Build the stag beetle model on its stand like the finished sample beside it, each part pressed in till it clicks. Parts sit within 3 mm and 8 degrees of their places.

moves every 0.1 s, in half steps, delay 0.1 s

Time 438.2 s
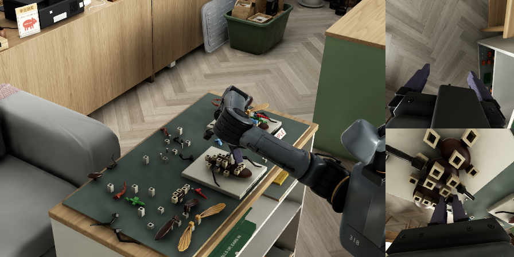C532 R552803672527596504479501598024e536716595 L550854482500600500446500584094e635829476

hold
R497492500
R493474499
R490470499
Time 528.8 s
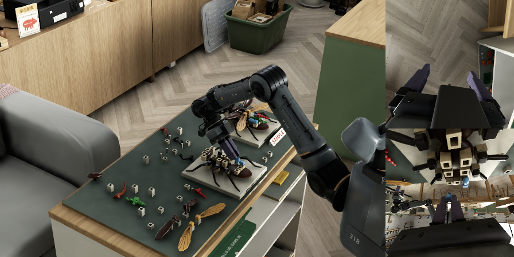C532 R548792655554570453556511582013e564699627 L550854482500600500446500584094e636828476

hold
hold
hold
R500504500
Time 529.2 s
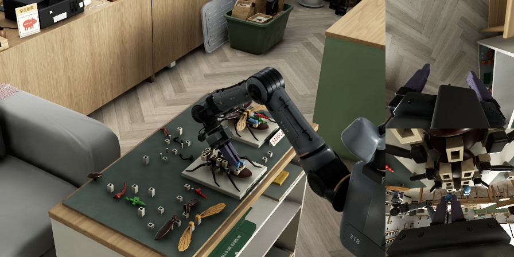C532 R548794655554570453556511582013e563700627 L550854482500600500446500584094e636828476

R500510497500500503500
R500512497
R500512500
R500512500
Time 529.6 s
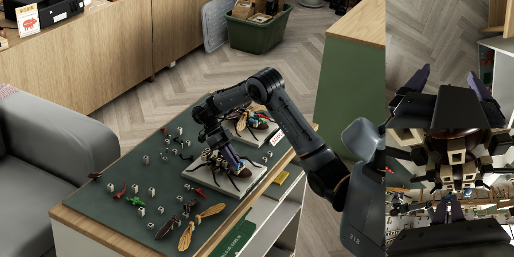C532 R548796655553571453556512582013e563700628 L550854482500600500446500584094e636828476

R500510500
R500508500
hold
hold
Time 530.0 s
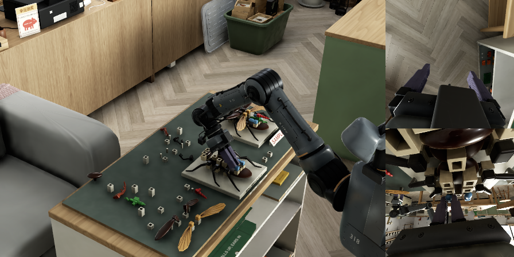C532 R548798655553571453556512582013e562701628 L550854482500600500446500584094e636828476

hold
R500498500500500500510
hold
R500500500
hold
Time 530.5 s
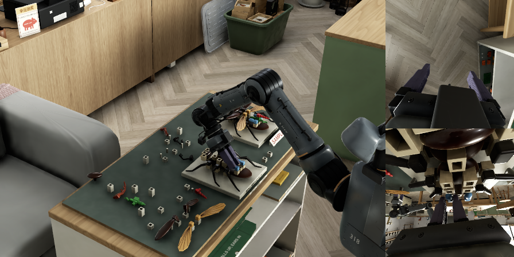C532 R548798655553571453556512582023e562701628 L550854482500600500446500584094e636828476

R494494506
R485480513
R485478513
R493488507
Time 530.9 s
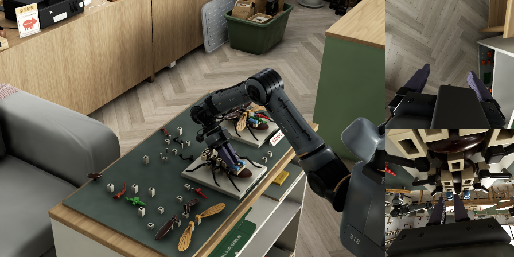C532 R546794657553571454556512582023e563701629 L550854482500600500446500584094e636828476

R500492500500492508477
R507482496498476523500
R510478493496460535500
R511486491495450545500
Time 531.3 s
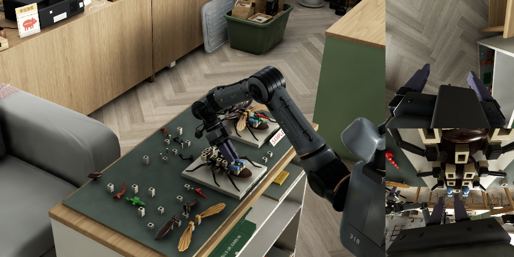C532 R547791656549578461539521590023e563695621 L550854482500600500446500584094e636828476

R513494490495446551500
R511496489494446552500
R511494489495444551500
R510492490495444551500
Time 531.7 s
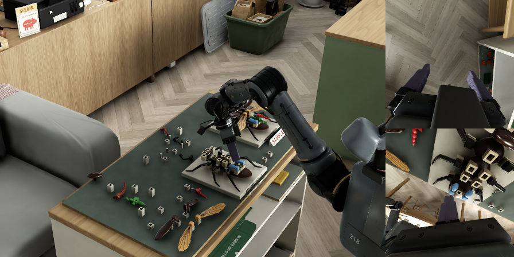C532 R549790654528592475488530595000e561689604 L550854482500600500446500584094e635828476

R507504490495454543500e508486469
R504524493496468530500
R504532496499482516500
R501526499499494504500
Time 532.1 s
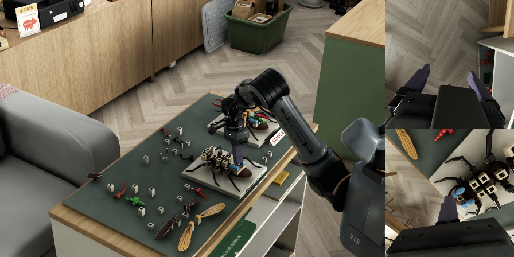C532 R550794652512597478457525587000e560688600 L550854482500600500446500584094e635828476

R499520499
R500522500
R501524499
R503528497
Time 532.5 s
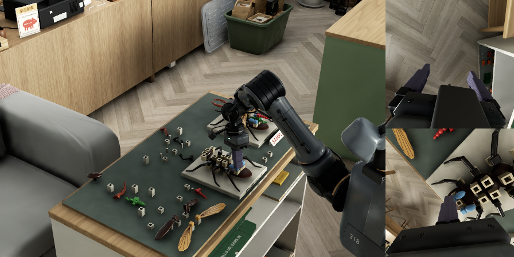C532 R550797652512597477457526587000e559690601 L550854482500600500446500584094e636828476

R503532497
R503534497
R503526497
R501512499
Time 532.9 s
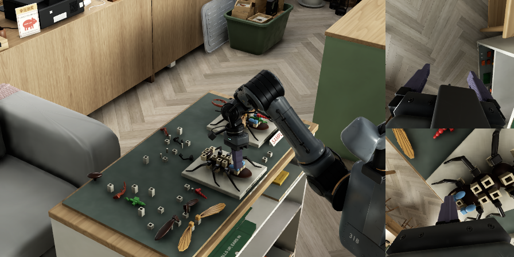C532 R550797652512597477457526586000e559690601 L550854483500600500446500584094e636828476

R501498501
R501484501
R501478501
hold
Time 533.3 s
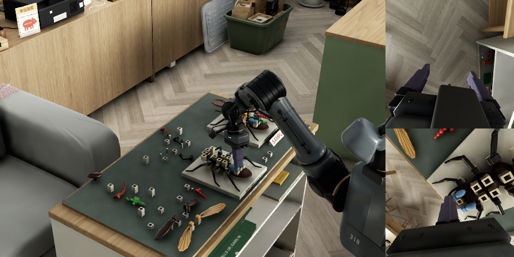C532 R551794652512597477457526587000e560689600 L550854482500600500446500584094e635829476

hold
hold
R467490488500508500521
R435482476500518500500
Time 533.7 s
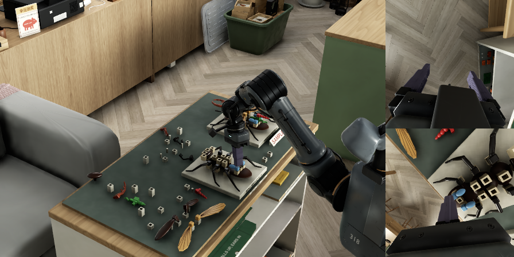C532 R548793651511597477459526588000e561688600 L550854482500600500446500584094e635828476

R408492466501528499500e517488505
R390512461503532500500
R383520457501534501500e482516507
R383522457501536501500
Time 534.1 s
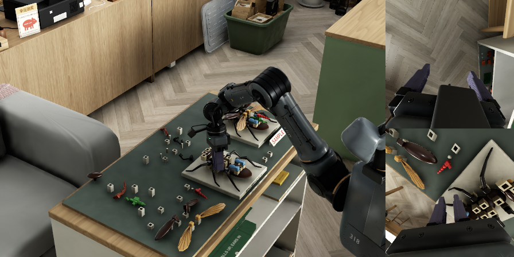C532 R525794643506597476480525595021e561688601 L550854482500600500446500584094e635828476

R383522457501536501500
R382520458501534501500
R383520459501534501500
R385522458501536501500
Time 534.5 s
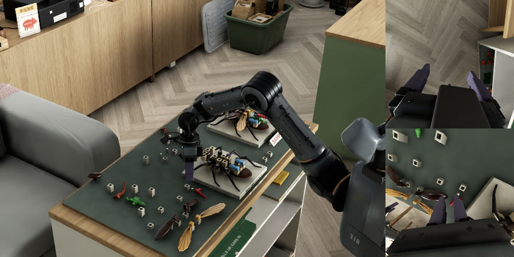C532 R499799633500597476506524597021e556694605 L550854482500600500446500584094e635828476

R383522457501536501500
R382522458501534501500
R383522459503534503500
R392520462503532503500
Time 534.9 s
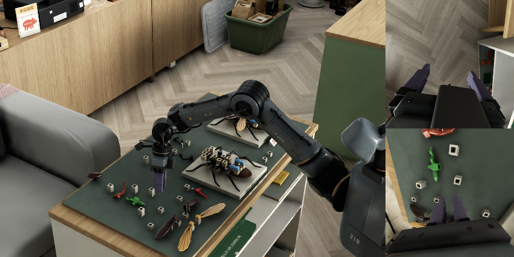C532 R474803624494597478531523592021e547704608 L550854482500600500446500584094e635828476

R433514477501520501500
hold
hold
R500502503
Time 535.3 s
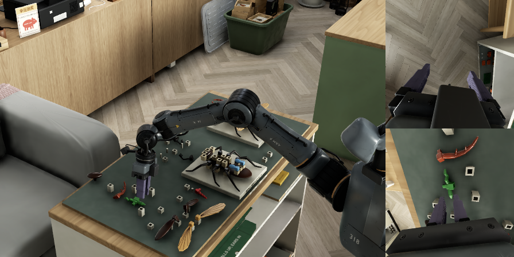C532 R466805621491597479539522589021e544708608 L550854482500600500446500584094e635828476

hold
hold
R503506500494500509500
R503512500492500514500
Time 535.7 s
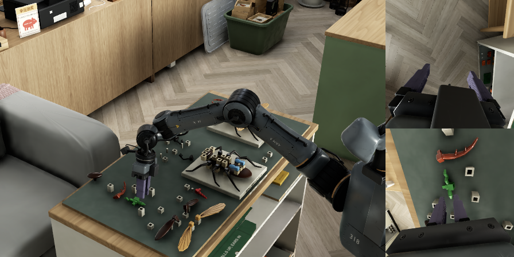C532 R465805621489597478538525589021e544708608 L550854482500600500446500584094e635828476

R501520499496500510500
R499524496
R494526492
R494528492
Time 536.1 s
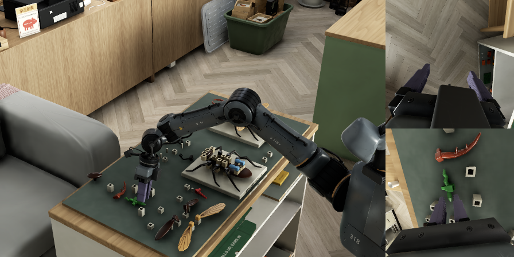C532 R465810620484596476537528588021e544709609 L550854482500600500446500584094e635828476

R497522494e496510507
R499514499e499504507
R500506500e499502501
Re499504499
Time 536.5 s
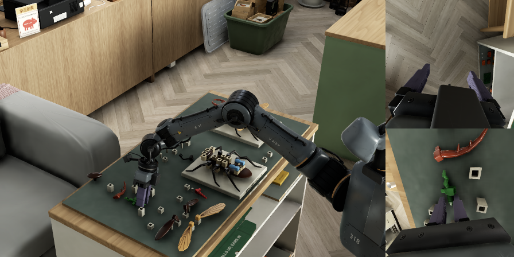C532 R464813619485596476537528589021e543710609 L550854482500600500446500584094e636828476

R500506500499500501479
hold
hold
hold
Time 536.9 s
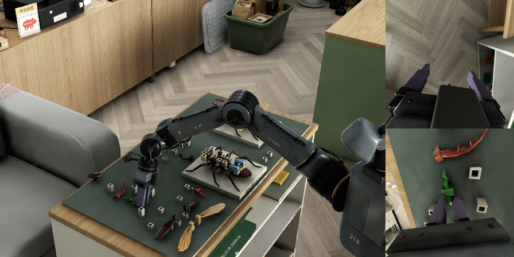C532 R465813619484596476537529588010e543711610 L550854482500600500446500584094e635829476

hold
hold
R500502497
R500494497
R500486497
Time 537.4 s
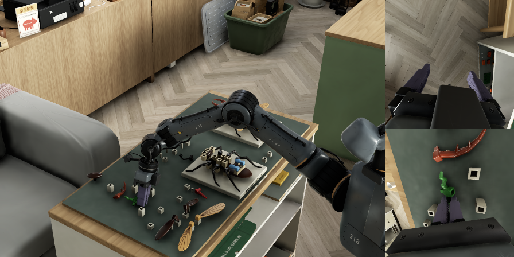C532 R465813619484596475537529588009e543711610 L550854482500600500446500584094e635829476

R499476499
R500472500
R500480500
R500494500
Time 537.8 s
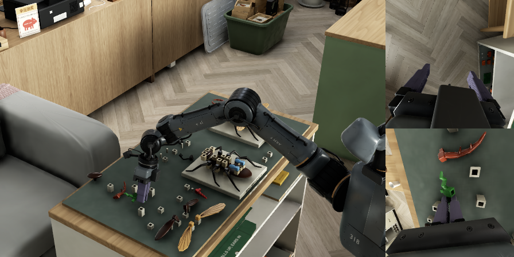C532 R464808619484596475537529588009e544709609 L550854482500600500446500584094e635829476

hold
hold
R503484500502480510500
R506472500503456520500
R508480497505440527500
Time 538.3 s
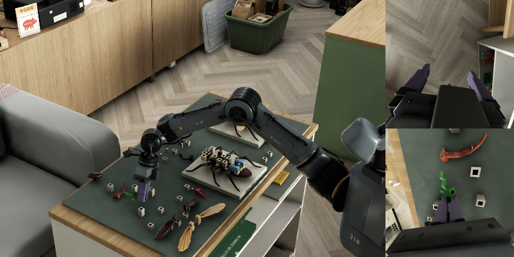C532 R465806619482595474525530592009e546706609 L550854482500600500446500584094e635829476

R510494496508432532500
R513498496508428535500
R513498496509426537500
R511498497510428538500e499500499
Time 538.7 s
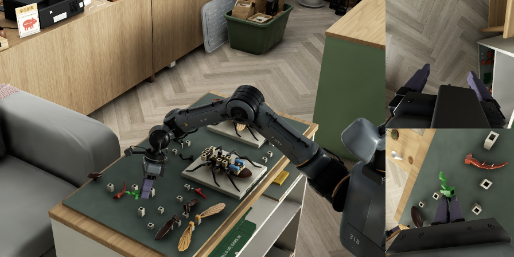C532 R467804618474591468469524592009e546705606 L550854482500600500446500584094e635829476

R511498497511430541500
R511498497513432544500
R511498494516432544500
R511498494518432545500
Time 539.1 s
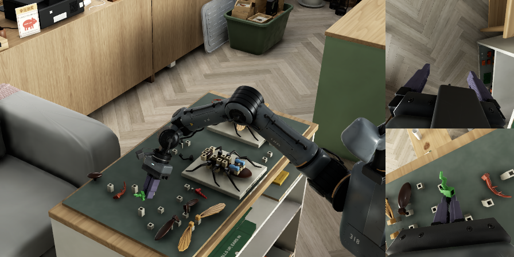C532 R469803617466585461427502568009e545705605 L550854482500600500446500584094e635828476

R511498494519434546500
R511498497521438548500e496506501
R511496497521438551500e496508507
R513496496522440552500e499506513
